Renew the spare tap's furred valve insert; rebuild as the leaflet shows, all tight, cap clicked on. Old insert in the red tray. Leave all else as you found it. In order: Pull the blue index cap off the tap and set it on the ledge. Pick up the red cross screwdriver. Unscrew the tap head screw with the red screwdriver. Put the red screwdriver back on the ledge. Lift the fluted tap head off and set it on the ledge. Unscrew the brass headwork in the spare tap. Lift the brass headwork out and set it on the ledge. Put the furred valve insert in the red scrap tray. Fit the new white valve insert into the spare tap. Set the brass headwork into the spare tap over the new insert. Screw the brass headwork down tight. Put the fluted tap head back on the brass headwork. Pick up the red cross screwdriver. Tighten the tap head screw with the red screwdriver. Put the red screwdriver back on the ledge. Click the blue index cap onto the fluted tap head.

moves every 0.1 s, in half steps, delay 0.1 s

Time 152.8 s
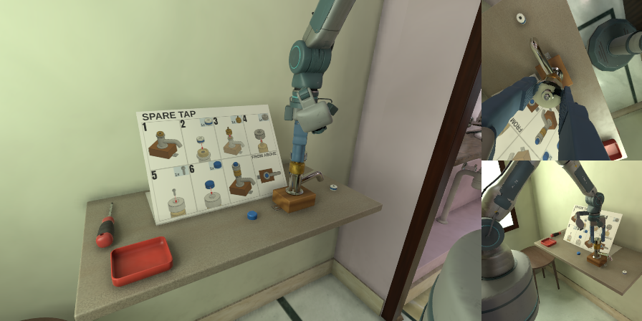C521 R539557403500600500474500403043e558425340

R510444506500530500500
R519452513500560500500
R528470522499586498500
R529486530499598498500
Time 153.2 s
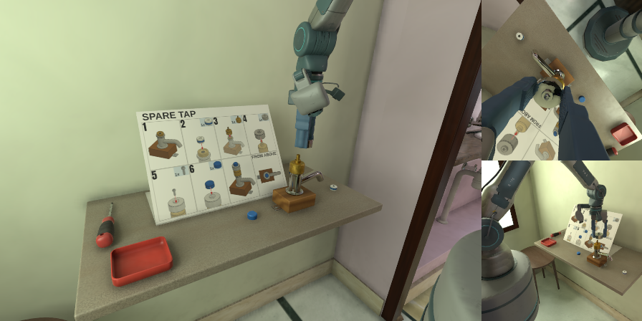C521 R542548405500600500445500416043e561421336

R529496530500600500500
R526502531500602500500
R525506532501602498500
R524510534501600498500
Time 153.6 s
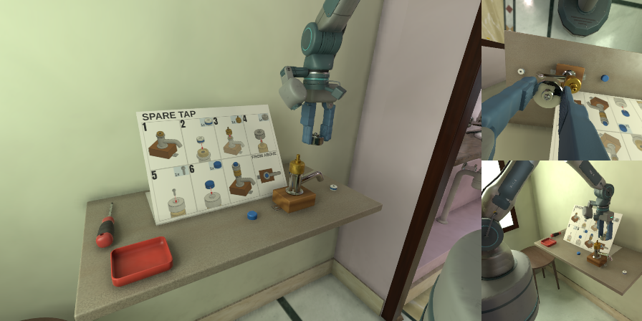C521 R548547412500600499403500474043e563423340

R524514539502600498500
R523520542502602500500
R520526547502602500500
R519536557502600499500
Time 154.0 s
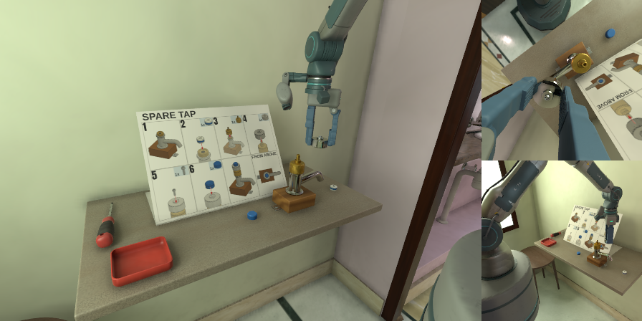C521 R553551421500600499411501546043e565429346

R515546569502592499500
R509564580500566500500
R501578584503538500500
R494592583503516499500
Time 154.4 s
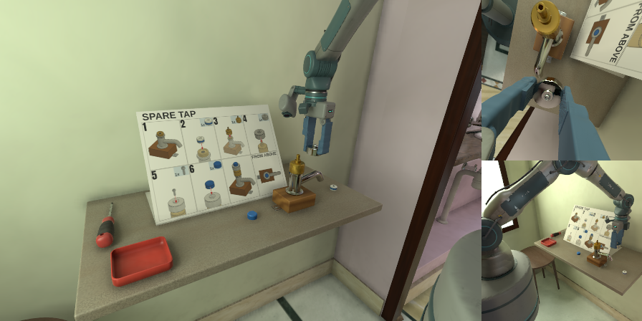C521 R556563437500600498450502586043e567443357

R488596573
R484598553
R485590535
R490566515
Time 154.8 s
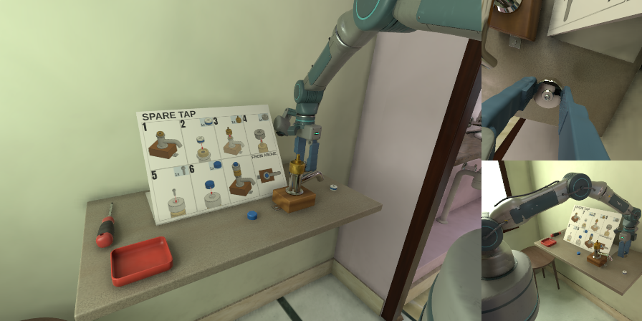C521 R553583451501600498454502589043e565469369

R496542504
R498524499
R499520497502500501500
R499510497
